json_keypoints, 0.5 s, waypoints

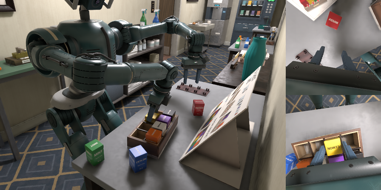R 393 -15 84, -24 -3 -97, -13 99 0, 53. L 439 291 147, 0 0 -100, -74 -67 0, 53. Base. Camera 732 -622 516, -48 76 -44, 84 55 2
{"right": {"points": [422.6, -11.1, 200.7, 398.1, -50.9, 84.3, 388.9, 21.5, 84.3]}, "left": {"points": [438.8, 291.1, 267.1, 411.7, 267.0, 147.0, 465.9, 316.0, 147.1]}, "base": [0.0, 0.0, 0.000]}

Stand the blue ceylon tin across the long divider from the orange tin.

{"right": {"points": [423.8, -17.1, 218.0, 398.6, -56.2, 101.5, 391.6, 16.5, 101.5]}, "left": {"points": [439.0, 291.2, 267.0, 412.0, 267.1, 146.9, 466.2, 316.1, 147.1]}, "base": [-0.2, -0.1, 0.000]}
